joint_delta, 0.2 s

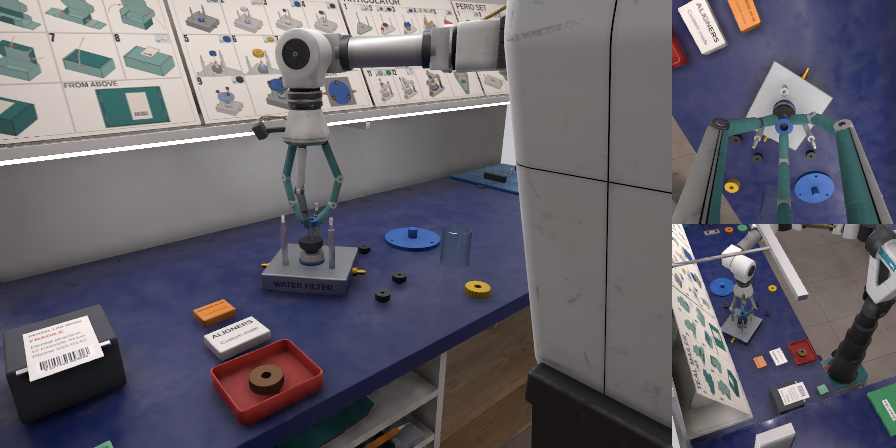R joints 84 37 -86 74 -95 89 -95, 616 -169 123, 0 0 -100, 67 -74 0, 21, tips 0 -16 198, 14 8 198, -16 9 199. Torso joints 452. Base. Camera -56 272 408, 75 -56 -35, -60 -80 -2

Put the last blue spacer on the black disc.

R485497496494492483497485t500512496i483493494m517489493 B500500500
